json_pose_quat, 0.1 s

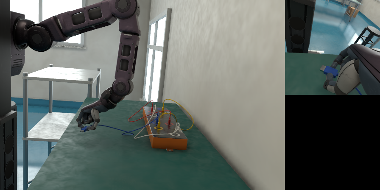R -10 -343 64, -30 16 -94, 48 88 0, 5, tips 15 26 91, 15 50 93, 6 38 51, -9 37 46, -19 36 42. Base. Camera -858 -510 376, 98 -2 -20, -1 -100 9
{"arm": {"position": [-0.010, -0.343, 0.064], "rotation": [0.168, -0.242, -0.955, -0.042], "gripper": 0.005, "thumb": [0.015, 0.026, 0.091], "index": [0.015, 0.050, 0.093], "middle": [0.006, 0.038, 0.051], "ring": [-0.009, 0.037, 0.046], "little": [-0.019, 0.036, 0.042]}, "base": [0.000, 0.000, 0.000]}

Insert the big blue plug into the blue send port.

{"arm": {"position": [-0.011, -0.344, 0.065], "rotation": [0.168, -0.242, -0.955, -0.043], "gripper": 0.000, "thumb": [0.015, 0.037, 0.084], "index": [0.019, 0.032, 0.081], "little": [-0.018, 0.036, 0.042]}}
